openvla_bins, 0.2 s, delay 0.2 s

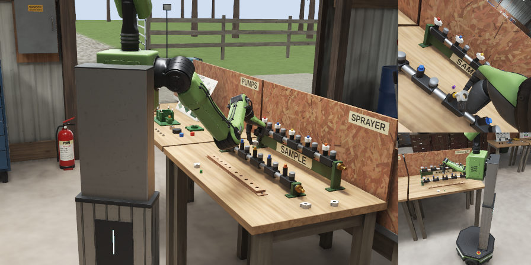R 259 42 2137, -2 96 26, 88 -10 46, 13, tips 16 28 124, 15 68 125, 6 45 63, -10 43 56. Base. Camera 743, 2 -96 -27

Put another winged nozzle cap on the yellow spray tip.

128 128 128 128 128 128 0 128 128 128 128 128 128 128 128 128 128 128 128 128 128 128
